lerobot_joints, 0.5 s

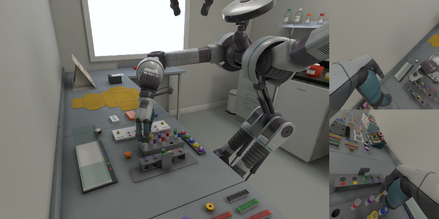R joints 111 12 -90 95 68 -51 24, 666 285 92, 2 5 -100, 42 91 5, 5, tips 22 44 153, 34 69 155, 8 70 154. L joints 39 117 26 108 113 -80 29, 535 427 583, 0 0 -100, -100 0 0, 36, tips 21 -19 153, 22 -97 154, 8 -54 93. Torso joints 427. Base. Camera 704 1021 544, -15 -90 -40, -99 16 1
{"right_j1.pos": 111.1, "right_j2.pos": 11.8, "right_j3.pos": -90.3, "right_j4.pos": 95.4, "right_j5.pos": 68.1, "right_j6.pos": -51.4, "right_j7.pos": 23.6, "right_grip.pos": 4, "right_thumb_x.pos": 21.8, "right_thumb_y.pos": 44.4, "right_thumb_z.pos": 152.5, "right_index_x.pos": 33.8, "right_index_y.pos": 68.9, "right_index_z.pos": 154.7, "right_middle_x.pos": 8.4, "right_middle_y.pos": 69.8, "right_middle_z.pos": 154.2, "left_j1.pos": 38.9, "left_j2.pos": 117.5, "left_j3.pos": 26.2, "left_j4.pos": 108.3, "left_j5.pos": 112.7, "left_j6.pos": -80.2, "left_j7.pos": 28.6, "left_grip.pos": 31, "left_thumb_x.pos": 21.4, "left_thumb_y.pos": -18.8, "left_thumb_z.pos": 153.2, "left_index_x.pos": 21.7, "left_index_y.pos": -96.8, "left_index_z.pos": 154.4, "left_middle_x.pos": 8.3, "left_middle_y.pos": -54.4, "left_middle_z.pos": 92.9, "t1.pos": 427.3, "forward.pos": 0.0, "left.pos": 0.0, "turn_left.pos": 0.0}

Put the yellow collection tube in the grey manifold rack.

{"right_j1.pos": 114.1, "right_j2.pos": 11.0, "right_j3.pos": -86.6, "right_j4.pos": 95.1, "right_j5.pos": 77.6, "right_j6.pos": -53.7, "right_j7.pos": 13.5, "right_grip.pos": 0, "right_thumb_x.pos": 22.6, "right_thumb_y.pos": 54.6, "right_thumb_z.pos": 149.4, "right_index_x.pos": 32.7, "right_index_y.pos": 63.4, "right_index_z.pos": 152.8, "right_middle_x.pos": 8.1, "right_middle_y.pos": 64.4, "right_middle_z.pos": 152.2, "left_j1.pos": 38.8, "left_j2.pos": 117.4, "left_j3.pos": 26.1, "left_j4.pos": 108.4, "left_j5.pos": 112.6, "left_j6.pos": -80.1, "left_j7.pos": 28.6, "left_grip.pos": 31, "left_thumb_x.pos": 21.2, "left_thumb_y.pos": -18.8, "left_thumb_z.pos": 153.1, "left_index_x.pos": 21.7, "left_index_y.pos": -97.1, "left_index_z.pos": 154.4, "left_middle_x.pos": 8.3, "left_middle_y.pos": -54.5, "left_middle_z.pos": 92.2, "t1.pos": 428.7, "forward.pos": 0.0, "left.pos": 0.0, "turn_left.pos": 0.0}
